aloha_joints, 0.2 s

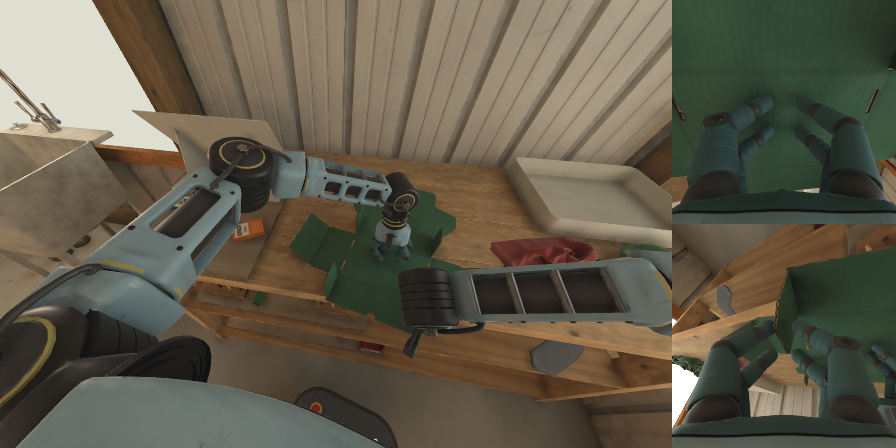R joints 99 23 -111 129 -114 94 -149, 373 -92 927, 41 -27 -87, 26 95 -17, 15, tips 18 -15 131, 19 16 131, -19 16 131, -19 -15 131. L joints 91 15 -110 75 -81 67 -32, 513 24 870, 0 -9 -100, 0 -100 9, 23, tips 19 20 131, 19 -19 131, -19 -20 131, -19 20 131. Torso joints 699. Base. Head 22 48. Camera 124 30 1398, 62 25 -74, 38 -93 0
[1.594, 0.255, -1.921, 1.316, -1.408, 1.163, -0.551, 0.21, 0.019, 0.020, 0.131, 0.019, -0.019, 0.131, -0.019, -0.020, 0.131, -0.019, 0.020, 0.131, 1.726, 0.393, -1.934, 2.252, -1.984, 1.646, -2.600, 0.14, 0.018, -0.015, 0.131, 0.019, 0.016, 0.131, -0.019, 0.016, 0.131, -0.019, -0.015, 0.131, 0.699, 0.000, 0.000, 0.000, 0.385, 0.837]

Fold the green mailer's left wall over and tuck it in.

[1.578, 0.259, -1.924, 1.313, -1.413, 1.143, -0.557, 0.29, 0.019, 0.020, 0.131, 0.019, -0.028, 0.132, -0.019, -0.023, 0.133, -0.019, 0.020, 0.131, 1.726, 0.395, -1.933, 2.249, -1.983, 1.644, -2.606, 0.06, 0.018, -0.011, 0.131, 0.019, 0.011, 0.131, -0.019, 0.012, 0.131, -0.019, -0.011, 0.131, 0.698, 0.000, 0.000, 0.000, 0.383, 0.837]
